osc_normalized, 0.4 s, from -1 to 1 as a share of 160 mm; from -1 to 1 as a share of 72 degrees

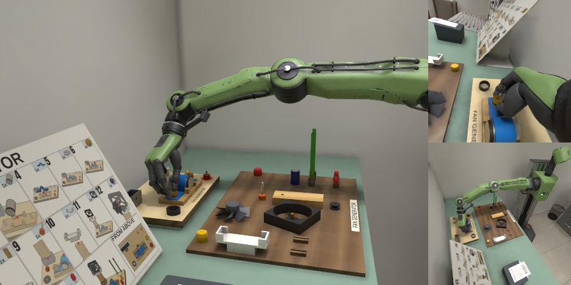R 341 -732 57, 7 25 -97, 97 -26 0, 9, tips 8 34 122, 26 60 126, 6 57 124, -10 43 56. Base. Camera 1083 -176 428, -83 -48 -27, -49 87 -3

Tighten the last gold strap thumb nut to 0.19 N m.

[-0.001, 0.009, -0.007, -0.020, 0.003, 0.029, 0.81, -0.133, -0.307, 0.192, 0.050, 0.222, 0.124, 0.004, 0.143, 0.077, 0.000, 0.000, 0.000, 0.000, 0.000, 0.000]
